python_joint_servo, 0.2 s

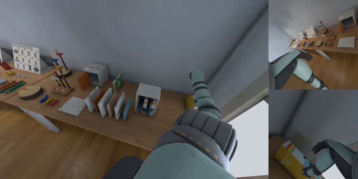R joints -12 56 52 65 141 130 -138, 67 -802 927, 0 0 -100, -87 -49 0, 57, tips 13 5 104, 18 74 105, 4 74 105. L joints 82 81 -42 109 117 -109 82, 484 282 1242, 0 0 -100, -100 0 0, 81, tips 13 10 103, 18 -89 104, 3 -90 105. Torso joints 296. Base. Head -45 40. Camera 90 -62 1431, 50 -54 -68, -70 -71 5
right.servo_j([-0.203, 0.971, 0.905, 1.135, 2.458, 2.267, -2.410])
right.gripper.move(0.057)
right.move_thumb(0.013, 0.005, 0.104)
right.move_index(0.018, 0.074, 0.105)
right.move_middle(0.004, 0.074, 0.105)
left.servo_j([1.424, 1.415, -0.725, 1.901, 2.038, -1.899, 1.431])
left.gripper.move(0.081)
left.move_thumb(0.013, 0.010, 0.103)
left.move_index(0.018, -0.089, 0.104)
left.move_middle(0.003, -0.090, 0.105)
torso.move(0.296)
base.move(0.000, 0.000, 0.000)
head.move(-0.785, 0.692)

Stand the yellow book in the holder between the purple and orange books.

right.servo_j([-0.179, 0.945, 0.911, 1.113, 2.453, 2.216, -2.386])
right.gripper.move(0.045)
right.move_thumb(0.013, 0.011, 0.104)
right.move_index(0.018, 0.067, 0.105)
right.move_middle(0.004, 0.069, 0.105)
